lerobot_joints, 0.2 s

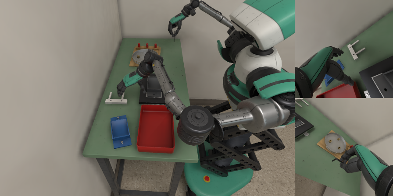R joints 129 119 -93 117 89 -80 -2, 354 -515 175, 1 0 -100, 100 0 1, 0, tips 15 39 124, 23 54 125, 6 53 125, -10 43 56, -22 41 51. L joints 98 23 -83 95 54 -85 72, 576 0 114, 0 0 -100, -100 -3 0, 96, tips 15 12 123, 21 -106 124, 4 -106 125, -13 -107 121, -28 -101 104. Torso joints 212. Base. Camera 448 622 695, 6 -70 -71, -100 -7 -2
{"right_j1.pos": 129.2, "right_j2.pos": 118.9, "right_j3.pos": -92.6, "right_j4.pos": 117.3, "right_j5.pos": 89.1, "right_j6.pos": -80.1, "right_j7.pos": -1.8, "right_grip.pos": 0, "right_thumb_x.pos": 14.8, "right_thumb_y.pos": 38.9, "right_thumb_z.pos": 124.0, "right_index_x.pos": 22.9, "right_index_y.pos": 54.1, "right_index_z.pos": 125.4, "right_middle_x.pos": 6.5, "right_middle_y.pos": 53.4, "right_middle_z.pos": 125.4, "right_ring_x.pos": -10.3, "right_ring_y.pos": 43.1, "right_ring_z.pos": 55.8, "right_little_x.pos": -22.1, "right_little_y.pos": 41.4, "right_little_z.pos": 50.8, "left_j1.pos": 97.8, "left_j2.pos": 23.4, "left_j3.pos": -83.1, "left_j4.pos": 94.5, "left_j5.pos": 53.6, "left_j6.pos": -84.8, "left_j7.pos": 72.1, "left_grip.pos": 100, "left_thumb_x.pos": 15.2, "left_thumb_y.pos": 12.3, "left_thumb_z.pos": 122.9, "left_index_x.pos": 20.9, "left_index_y.pos": -105.7, "left_index_z.pos": 124.2, "left_middle_x.pos": 3.8, "left_middle_y.pos": -106.0, "left_middle_z.pos": 125.4, "left_ring_x.pos": -12.6, "left_ring_y.pos": -106.7, "left_ring_z.pos": 121.4, "left_little_x.pos": -27.7, "left_little_y.pos": -100.6, "left_little_z.pos": 104.3, "t1.pos": 211.7, "forward.pos": 0.0, "left.pos": 0.0, "turn_left.pos": 0.0}

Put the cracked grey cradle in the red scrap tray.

{"right_j1.pos": 129.2, "right_j2.pos": 118.9, "right_j3.pos": -92.6, "right_j4.pos": 117.3, "right_j5.pos": 89.1, "right_j6.pos": -80.0, "right_j7.pos": -1.8, "right_grip.pos": 0, "right_thumb_x.pos": 16.2, "right_thumb_y.pos": 55.1, "right_thumb_z.pos": 118.0, "right_index_x.pos": 22.1, "right_index_y.pos": 45.6, "right_index_z.pos": 122.0, "right_middle_x.pos": 5.6, "right_middle_y.pos": 45.0, "right_middle_z.pos": 121.0, "right_ring_x.pos": -10.4, "right_ring_y.pos": 43.2, "right_ring_z.pos": 55.6, "right_little_x.pos": -21.7, "right_little_y.pos": 41.4, "right_little_z.pos": 50.8, "left_j1.pos": 97.6, "left_j2.pos": 17.6, "left_j3.pos": -83.0, "left_j4.pos": 95.7, "left_j5.pos": 52.8, "left_j6.pos": -89.1, "left_j7.pos": 77.4, "left_grip.pos": 100, "left_thumb_x.pos": 15.4, "left_thumb_y.pos": 12.1, "left_thumb_z.pos": 122.9, "left_index_x.pos": 20.6, "left_index_y.pos": -105.9, "left_index_z.pos": 123.6, "left_middle_x.pos": 4.2, "left_middle_y.pos": -105.7, "left_middle_z.pos": 125.6, "left_ring_x.pos": -12.1, "left_ring_y.pos": -107.2, "left_ring_z.pos": 121.2, "left_little_x.pos": -28.6, "left_little_y.pos": -104.2, "left_little_z.pos": 102.1, "t1.pos": 211.6, "forward.pos": 0.1, "left.pos": 0.0, "turn_left.pos": 0.0}
